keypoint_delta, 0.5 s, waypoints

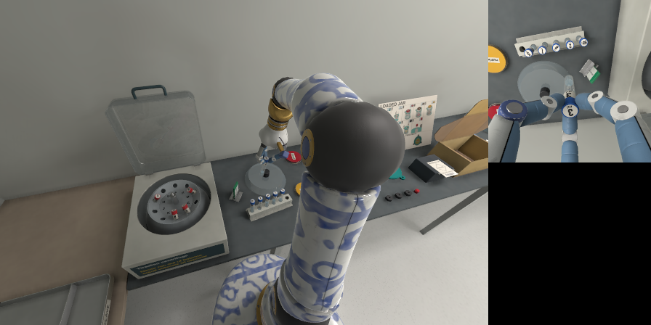R 78 474 490, -12 99 7, -95 -13 29, 14, tips 0 -14 146, 13 8 146, -13 8 146. Base. Camera 770, 0 71 70, 100 0 0

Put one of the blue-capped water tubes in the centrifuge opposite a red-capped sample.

R322507459438490521476485529t500515492i481487487m518490489 B500500500
